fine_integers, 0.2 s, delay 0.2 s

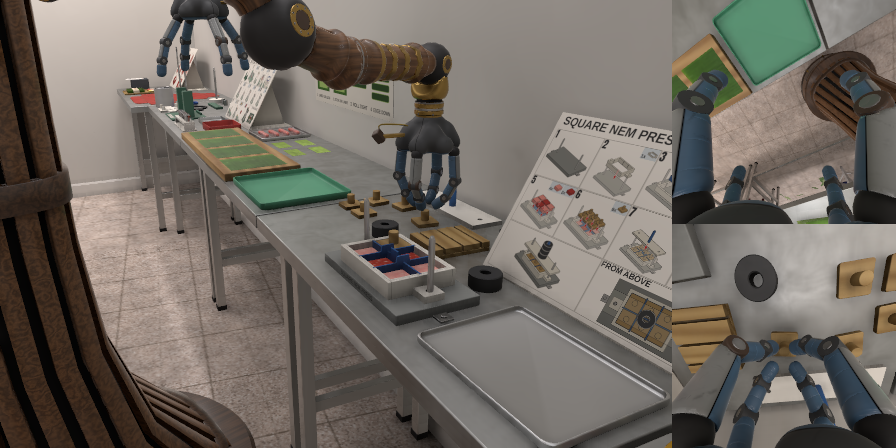R 654 -264 57, -1 0 -100, 93 36 -1, 28, tips 0 -24 179, 24 0 179, 0 24 178, -24 0 179. L 425 251 325, 0 0 -100, 0 -100 0, 195, tips 0 110 179, 110 0 179, 0 -110 179, -110 0 179. Base. Camera -236 -1057 424, 59 73 -34, 77 -63 -2
65382,-26421,5679,-17783,-25822,102,2840,0,-2398,17908,2403,-26,17911,-6,2402,17847,-2421,-43,17870,42456,25141,32543,31411,6,-24,19540,0,10975,17883,10979,-1,17881,-2,-10980,17880,-10983,2,17879,0,0,0

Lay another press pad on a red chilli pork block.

65342,-26474,4745,-17840,-25803,30,2892,0,-2423,17908,2463,-27,17935,-6,2409,17844,-2433,-43,17868,42467,25142,32535,31418,6,-13,19540,0,10975,17883,10979,-1,17881,-2,-10980,17880,-10983,2,17879,-17,-12,0
